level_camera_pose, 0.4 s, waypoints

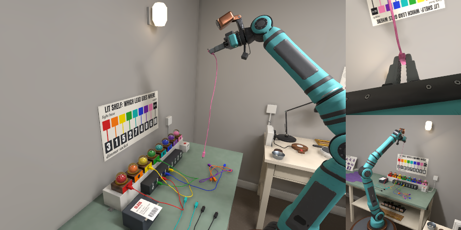R 192 -50 920, -83 38 41, -44 1 -90, 12. Camera 681, 0 29 96, 100 -1 0
R548487480417538541456501410012

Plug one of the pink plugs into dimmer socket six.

R546490477417538541456500410000
